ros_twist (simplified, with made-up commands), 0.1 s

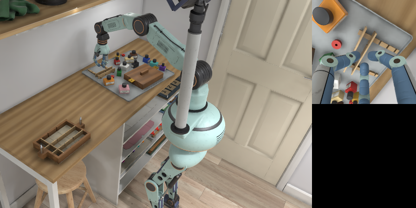R 660 -83 86, -1 0 -100, 99 -14 -1, 17, tips 0 -16 147, 14 8 146, -14 9 147. Base. Camera -453 1226 1115, 37 -71 -60, -83 -54 13

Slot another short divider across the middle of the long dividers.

twist: {linear: {x: 0.022, y: -0.047, z: -0.067}, angular: {x: -0.03, y: 0.01, z: 0.12}}
gripper: {position: 0.017}
thumb: {thumb_x: 0.000, thumb_y: 0.000, thumb_z: 0.000}
index: {index_x: 0.000, index_y: 0.000, index_z: 0.000}
middle: {middle_x: 0.000, middle_y: 0.000, middle_z: 0.000}
cmd_vel: {linear: {x: 0.000, y: 0.000}, angular: {z: 0.00}}
